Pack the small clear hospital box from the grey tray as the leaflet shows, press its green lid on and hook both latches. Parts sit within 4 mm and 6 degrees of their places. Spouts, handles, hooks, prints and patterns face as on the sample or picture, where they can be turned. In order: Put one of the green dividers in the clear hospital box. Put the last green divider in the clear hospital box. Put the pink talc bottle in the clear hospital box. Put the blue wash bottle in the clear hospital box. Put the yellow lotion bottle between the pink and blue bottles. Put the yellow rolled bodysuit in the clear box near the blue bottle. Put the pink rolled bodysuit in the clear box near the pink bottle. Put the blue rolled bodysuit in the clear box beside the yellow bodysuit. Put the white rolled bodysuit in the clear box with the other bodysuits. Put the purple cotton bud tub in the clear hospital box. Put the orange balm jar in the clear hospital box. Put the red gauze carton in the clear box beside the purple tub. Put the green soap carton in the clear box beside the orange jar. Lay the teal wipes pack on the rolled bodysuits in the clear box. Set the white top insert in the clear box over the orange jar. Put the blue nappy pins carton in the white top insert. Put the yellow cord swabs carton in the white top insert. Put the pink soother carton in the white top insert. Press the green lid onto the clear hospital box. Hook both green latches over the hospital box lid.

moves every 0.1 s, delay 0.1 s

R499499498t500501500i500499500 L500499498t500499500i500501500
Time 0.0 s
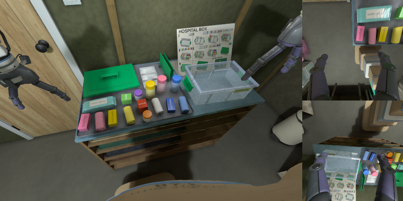C551 R589561328500600500403500474126t500426646i500574647e611485276 L406588318500600500597500525126t500575646i500426647e394505266 E486551

Rt500512500i500488500 L499496497t500488500i500512500
R500498499 L497492494
R500498499t500511500i500489500 L494484488t500489500i500511500
Rt500503500i500501500 L492476481t500493499i500510499e496481482
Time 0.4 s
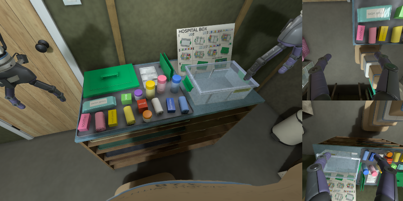C551 R589561328500600500403500474109t500436646i500563647e611485276 L405585317500600500597500525110t500564646i500437647e393504265 E486551

Rt500504502i500489502 L489466474t500494500i500504500e495475475
Rt500499500i500497500 L486457468t500495500i500504500e496471468
Rt500500499i500498499 L485457468t500501501i500505501e500472468
Rt500501498i500501498 L486460470t500494502i500520501e505474470
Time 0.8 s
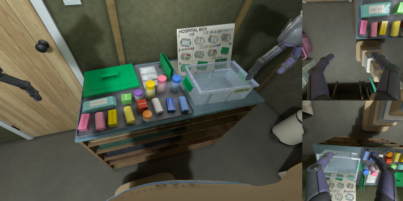C551 R589561328500600500403500474100t500439647i500556648e611485276 L400570305500600501597500525097t500557646i500443647e390494253 E486551

Rt500506500i500492500 L488465474t500498500i500502500e506479475
Rt500518501i500473500 L491472480i500502500
Rt500501500i500501500 L493479485i500492499
Rt500496499 L496486490t500500499
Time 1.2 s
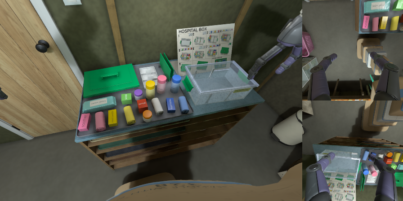C551 R589561328500600500403500474078t500449647i500544648e611485277 L396556296500600501597500525088t500555647i500450647e391485241 E486551

L497491493
hold
L499498497
L500498498
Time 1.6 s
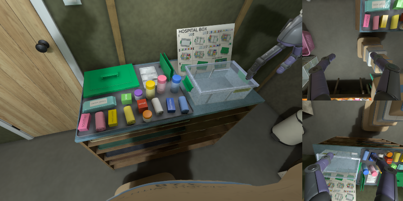C551 R589561328500600500403500474099t500442646i500557647e611485277 L395553294500600500597500526091t500554646i500447647e392483238 E486551

hold
hold
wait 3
R500497497 L500499497
hold
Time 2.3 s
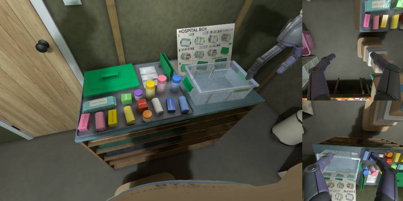C551 R589561328500600500403500474099t500442646i500557647e611485276 L395553293500600500597500525091t500554646i500447647e392483238 E486551

L499498498
hold
R499499499 L500499499
hold
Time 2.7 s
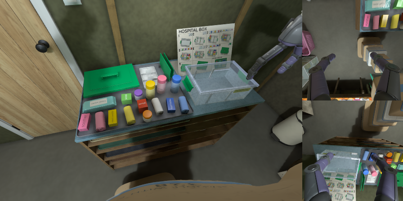C551 R589561328500600500403500474099t500442646i500557647e611485276 L395553293500600500597500525091t500554646i500447647e392483238 E486551

hold
R501498498e497497499
Re496496499
hold
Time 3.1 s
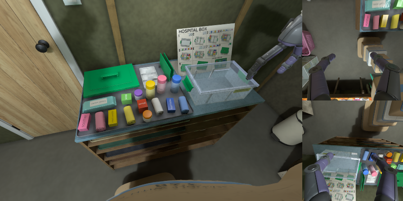C551 R589561327500600500403500474099t500442646i500557647e611484276 L395553293500600500597500525091t500554646i500447647e392483238 E486551

hold
R498501502t500510500i500492500
R496505507501501500500t500514500i500489500
R492510514503501500500i500489500
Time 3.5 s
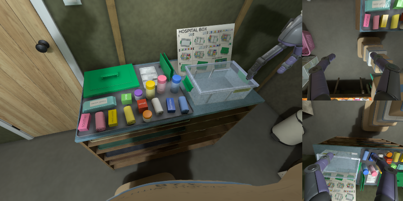C551 R589561328500600500403500474097t500443646i500556647e610484276 L395553293500600500597500525091t500554646i500447647e392483238 E486551

R488514520504502501500i500489500
R484519528505503501500i500488500e495513526
R482524535507503500500t500502500i500488500e493517532
R480527538508503500500t500505500i500488500e490518534
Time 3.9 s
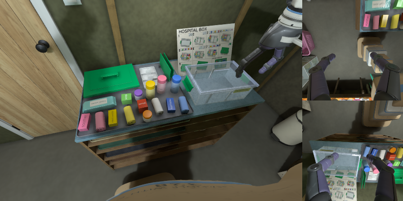C551 R583569340500600506402501478068t500455646i500541647e607489288 L395553293500600500597500525091t500554646i500447647e392483238 E486551

R479527539508503501500t500508500i500488500e489520534
R481524534507503502500t500512500i500488500e488519529
R484520529506502501500t500512500i500487500e489518524
R488516523506502501500t500512500i500487500e491518520
